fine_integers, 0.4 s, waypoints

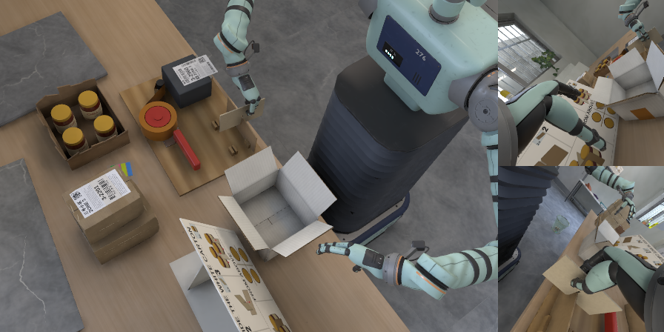R 405 -204 112, 0 11 -99, 13 99 11, 0, tips 12 32 104, 18 42 105, 2 42 104. L 524 291 237, 24 -35 -91, -51 75 -42, 81, tips 13 10 103, 18 -89 104, 3 -89 105. Base. Camera 955 411 1282, -33 -35 -88, -82 57 8
40496,-20376,11204,-2005,-31274,-1695,0,1198,3211,10410,1839,4187,10545,184,4248,10449,52403,29090,23676,-8769,28154,-6268,8060,1272,1032,10332,1779,-8901,10427,341,-8950,10526,0,0,0

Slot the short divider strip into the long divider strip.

40502,-20413,8448,-2021,-31291,-1663,0,1572,5138,9599,1602,2971,10022,381,3445,9997,52448,29094,23647,-8769,28157,-6270,8060,1268,1025,10334,1784,-8896,10429,341,-8945,10527,6,20,-1
